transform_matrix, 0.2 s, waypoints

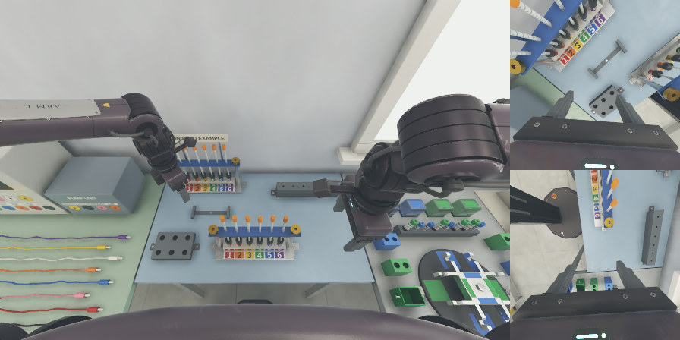R 306 -198 1155, 0 0 -100, 100 0 0, 80. L 476 238 1042, 0 0 -100, -75 -66 0, 80. Base. Head 0 52. Camera 130 -1 1584, 61 0 -79, 0 -100 0
right matrix: -0.002 1.000 0.004 0.306 1.000 0.002 0.001 -0.198 0.001 0.004 -1.000 1.155; gripper: 0.080
left matrix: 0.660 -0.752 -0.002 0.476 -0.752 -0.660 0.001 0.238 -0.002 0.000 -1.000 1.042; gripper: 0.080
base: 0.000 0.000 0.000
head: 0.000 0.907

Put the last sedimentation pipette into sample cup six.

right matrix: -0.002 1.000 0.001 0.306 1.000 0.002 -0.008 -0.201 -0.008 0.001 -1.000 1.155
left matrix: 0.660 -0.751 -0.003 0.476 -0.751 -0.660 0.002 0.239 -0.003 0.001 -1.000 1.042
